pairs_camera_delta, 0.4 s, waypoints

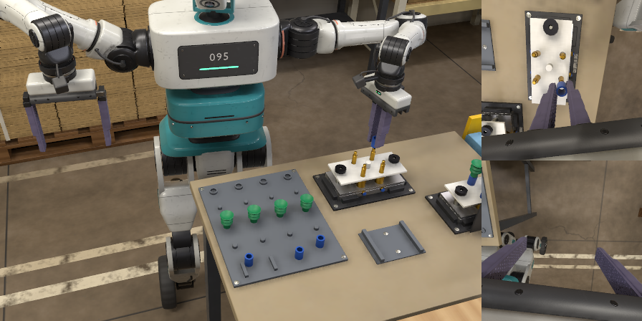R -362 -41 1198, -1 77 64, -99 10 -14, 128. L 355 -55 1436, -1 77 64, -48 -56 67, 19. Base. Camera 991, 1 -77 -64

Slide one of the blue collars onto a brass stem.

R: position x=-1 y=+0 z=+0 | L: position x=+0 y=+6 z=+5 rotation rx=+0.0 ry=+0.0 rz=+0.2 grip=-18 | base forward=+0 left=+0 turn_left=+0.0
